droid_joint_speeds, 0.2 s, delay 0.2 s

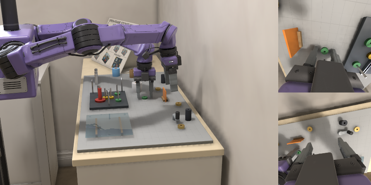R joints 112 28 61 61 -39 -95 61, 655 -235 129, 10 -1 -99, -9 -100 0, 88. L joints 99 -7 63 47 -36 -92 -24, 590 -46 31, 0 0 -100, -99 16 0, 46. Torso joints 673. Base. Camera 230 -1585 574, 20 93 -32, 98 -22 -2

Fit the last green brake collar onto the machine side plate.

[0.00, 0.00, 0.00, 0.00, 0.00, 0.00, 0.00, 0.07, 0.00, 0.00, 0.00, -0.01, 0.00, 0.00, -0.01, 0.51, 0.000, 0.000, 0.000, 0.00]
